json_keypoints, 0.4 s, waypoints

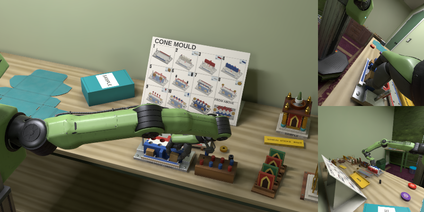R 367 -517 51, 4 27 -96, 1 96 27, 13, tips 15 28 124, 15 67 126, 7 45 62, -10 43 55. Base. Camera -882 -883 1180, 77 27 -57, 33 -94 1
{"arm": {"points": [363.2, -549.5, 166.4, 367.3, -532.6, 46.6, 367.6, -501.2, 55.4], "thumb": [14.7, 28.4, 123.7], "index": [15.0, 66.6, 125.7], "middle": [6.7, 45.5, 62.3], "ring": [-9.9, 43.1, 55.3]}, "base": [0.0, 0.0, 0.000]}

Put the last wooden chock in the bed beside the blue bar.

{"arm": {"points": [369.4, -546.2, 162.0, 368.8, -525.7, 43.3, 369.2, -506.3, 48.4], "thumb": [17.6, 60.9, 110.5], "index": [21.7, 29.1, 108.5], "middle": [6.8, 45.5, 62.2], "ring": [-10.0, 43.1, 55.2]}}
